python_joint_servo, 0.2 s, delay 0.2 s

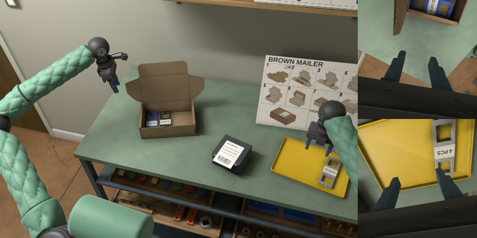R joints 133 70 -117 99 106 -100 39, 703 -547 1052, 0 0 -100, -20 -98 0, 65. L joints 126 54 -101 96 117 -99 -26, 745 330 1162, 3 -14 -99, -94 -34 2, 42. Torso joints 477. Base. Camera -196 -347 2100, 64 26 -73, 31 -95 -7
right.servo_j([2.316, 1.218, -2.046, 1.727, 1.844, -1.751, 0.678])
right.gripper.move(0.065)
left.servo_j([2.196, 0.944, -1.765, 1.672, 2.046, -1.723, -0.454])
left.gripper.move(0.042)
torso.move(0.477)
base.move(0.000, 0.000, 0.000)

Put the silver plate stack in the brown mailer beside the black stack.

right.servo_j([2.342, 1.277, -2.067, 1.661, 1.796, -1.791, 0.614])
left.servo_j([2.196, 0.944, -1.765, 1.671, 2.046, -1.723, -0.455])
